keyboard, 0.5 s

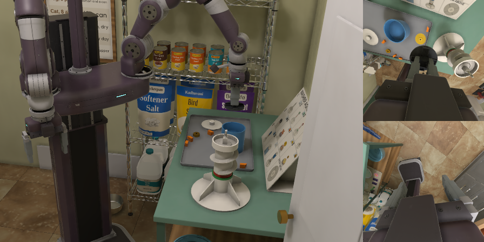R -386 695 1120, 0 100 0, -84 0 -55, 94. L 221 668 1488, 1 100 1, -3 1 -100, 22. Base. Camera 968, 1 46 89, 100 -3 0

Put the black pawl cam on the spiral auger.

L> a28 r17 s101 e9 x22
